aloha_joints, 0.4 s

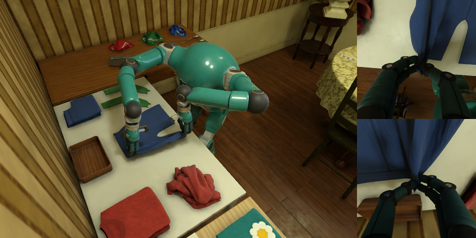R joints 134 30 -94 59 98 -77 -13, 668 14 59, 25 -2 -97, 33 94 7, 0, tips 0 -8 146, 12 11 146, -12 8 148. L joints 139 74 -90 122 -72 85 -34, 433 161 95, 1 5 -100, -34 -94 -5, 0, tips 0 11 145, 12 -4 146, -12 -4 146. Torso joints 314. Base. Camera 1061 620 958, -55 -44 -71, -62 79 -1
[2.419, 1.294, -1.576, 2.137, -1.248, 1.486, -0.598, 0.00, 0.000, 0.011, 0.145, 0.012, -0.004, 0.146, -0.012, -0.004, 0.146, 2.341, 0.526, -1.642, 1.023, 1.702, -1.336, -0.229, 0.00, 0.000, -0.008, 0.146, 0.012, 0.011, 0.146, -0.012, 0.008, 0.148, 0.314, 0.000, 0.000, 0.000]

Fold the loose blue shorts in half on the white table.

[2.547, 1.121, -1.565, 2.094, -1.166, 1.567, -0.455, 0.00, 0.000, -0.018, 0.127, 0.012, 0.018, 0.134, -0.012, 0.019, 0.133, 2.344, 0.706, -1.608, 1.249, 1.692, -1.262, -0.167, 0.00, 0.000, 0.023, 0.126, 0.012, -0.011, 0.135, -0.012, -0.019, 0.133, 0.313, 0.000, 0.000, 0.000]
